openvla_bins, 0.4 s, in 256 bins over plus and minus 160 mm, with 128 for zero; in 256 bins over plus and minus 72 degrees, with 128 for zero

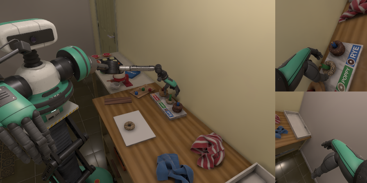R -233 106 390, 0 84 55, 85 29 -44, 96, tips 15 -12 123, 21 106 124, 4 106 125, -13 107 122, -28 104 102. L 248 19 1307, 1 82 57, -98 -11 17, 62, tips 15 -9 125, 24 -86 126, 6 -86 125, -10 -42 59, -22 -41 54. Base. Camera 841, 0 -83 -55

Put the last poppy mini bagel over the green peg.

128 128 128 128 128 128 255 128 128 128 128 128 128 128 128 128 128 128 128 128 128 128 86 131 83 128 152 145 233 128 135 128 128 121 128 128 121 128 128 128 131 129 129 131 128 128 128
